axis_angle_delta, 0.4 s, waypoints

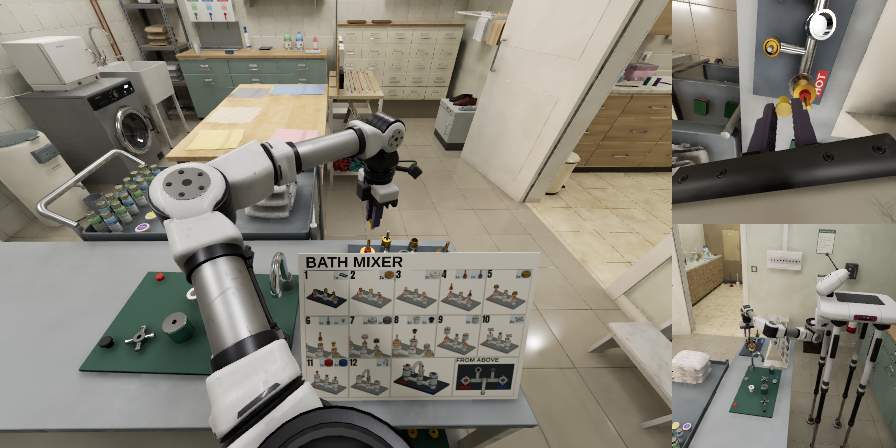R 758 -95 1032, 0 0 -100, -93 -36 0, 19. Base. Camera 254 0 1461, 75 0 -66, 0 -100 0

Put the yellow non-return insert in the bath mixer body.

position: 1.9 -11.4 -3.0; rotation: -0.51 -0.86 -0.09 0.3; gripper: 1.1
base: 0.0 0.0 0.0
